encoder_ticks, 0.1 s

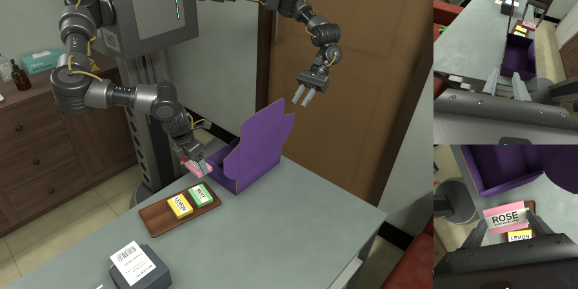R joints 73 36 -92 93 -63 -9 58, 531 -199 907, 6 26 -96, 99 -10 4, 85. L joints 79 39 -100 64 -39 46 39, 631 221 1006, 3 -81 -58, -100 -1 -2, 30. Torso joints 847. Base. Camera 1193 -676 1609, -60 52 -61, 68 73 -5
2876,2456,996,3104,1326,1950,2712,85,2946,2492,916,2773,1601,2569,2494,30,847,0,0,2048

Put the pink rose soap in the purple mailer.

2880,2374,1004,3090,1307,1926,2757,82,2946,2492,916,2774,1601,2569,2495,30,847,0,0,2048
